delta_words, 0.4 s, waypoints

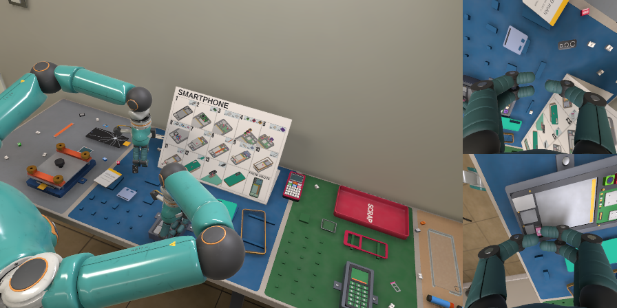R -88 847 618, 0 100 1, 51 -1 86, 1, tips 0 -10 130, 12 9 131, -12 7 129. L -217 773 843, -2 100 1, -1 -1 100, 14, tips 0 16 129, 12 -15 131, -12 -15 130. Base. Camera 881, 6 65 76, 100 -9 0

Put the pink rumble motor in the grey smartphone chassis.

R down 2 cw 1 close 1t500503498i500495497m500499499 L right 0 open 1t500500500i500499500m500500500 B500500500
